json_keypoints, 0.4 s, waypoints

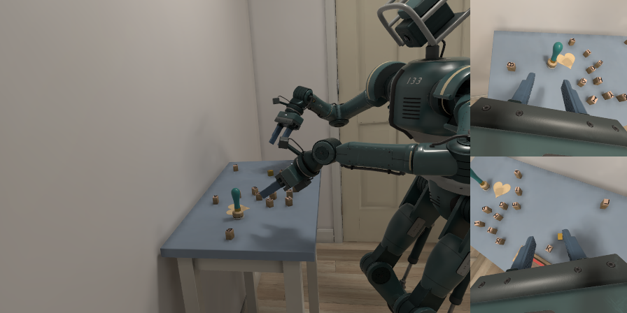R 481 -262 135, 60 23 -77, 35 -94 -1, 50. L 595 163 112, 63 -52 -58, -63 -77 0, 50. Base. Camera 770 1172 503, -8 -96 -27, -99 12 -10
{"right": {"points": [408.9, -288.9, 226.9, 468.8, -228.6, 135.2, 493.3, -294.4, 134.7]}, "left": {"points": [519.4, 225.4, 181.3, 573.2, 136.1, 112.4, 617.4, 190.2, 112.1]}, "base": [0.0, 0.0, 0.000]}

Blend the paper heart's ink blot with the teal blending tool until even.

{"right": {"points": [408.8, -289.1, 227.0, 468.6, -228.7, 135.3, 493.1, -294.4, 134.9]}, "left": {"points": [450.0, 268.5, 227.0, 511.0, 198.7, 143.2, 541.9, 261.3, 142.7]}}
